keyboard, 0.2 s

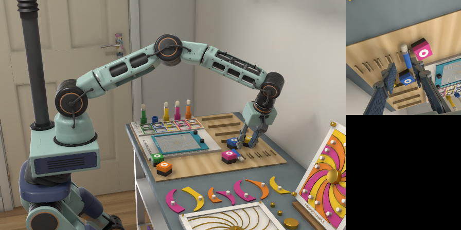R 266 663 1393, -18 90 39, -96 -7 -27, 36. Base. Camera 747, 0 37 93, 100 0 0

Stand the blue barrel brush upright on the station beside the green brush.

> f7 s1
